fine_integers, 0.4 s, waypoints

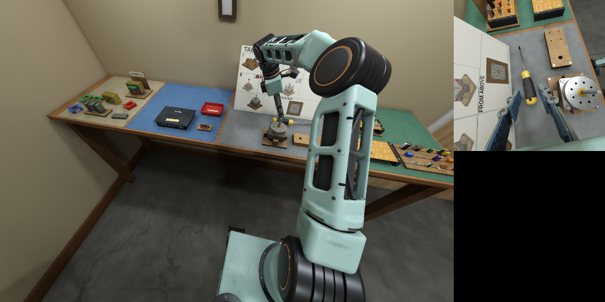R 636 39 75, 5 -42 -91, -99 -11 0, 44. Base. Camera -6 152 522, 61 14 -78, 22 -98 0
63588,3935,7467,21000,-18710,4640,4426,0,0,0

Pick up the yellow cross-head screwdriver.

63611,3650,7022,20991,-18745,4647,4350,7,19,6
